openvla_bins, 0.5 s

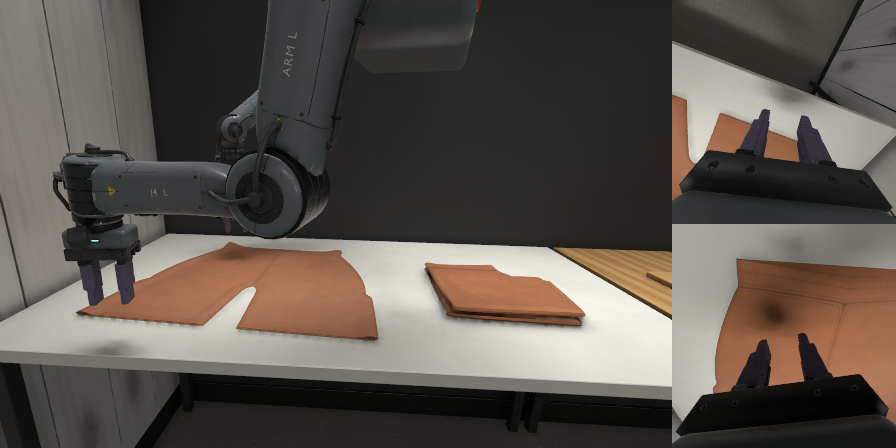R -300 11 1019, -2 97 26, 99 -1 12, 40. L -390 124 585, -2 97 26, -99 1 -13, 40. Base. Camera 380, 2 -97 -26

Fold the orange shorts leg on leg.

128 128 128 128 128 128 109 128 128 128 128 128 128 109 224 142 98
